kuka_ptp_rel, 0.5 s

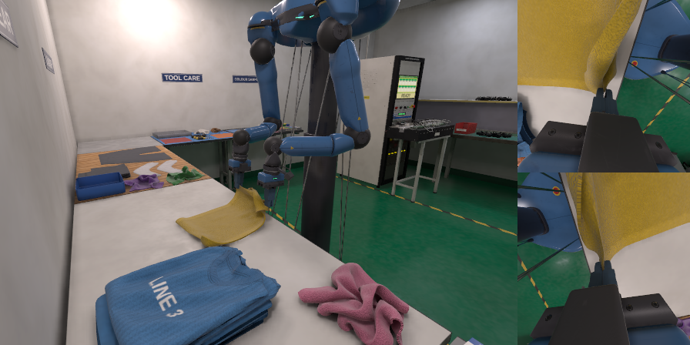R joints -28 -24 116 -3 -87 -62, 280 -121 862, 10 0 -100, 100 0 10, 5. L joints -27 -25 116 -2 -87 -63, 279 123 862, 9 0 -100, -100 0 -9, 4. Torso joints 796. Base. Camera 830 895 1278, -52 -80 -29, -84 55 -1

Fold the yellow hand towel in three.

R: PTP_REL {A1 1.65, A2 8.15, A3 -0.19, A4 1.80, A5 -9.84, A6 -5.12}
R: GRIP(3.3)
L: PTP_REL {A1 8.41, A2 3.92, A3 3.49, A4 1.52, A5 -9.21, A6 -5.28}
L: GRIP(3.8)
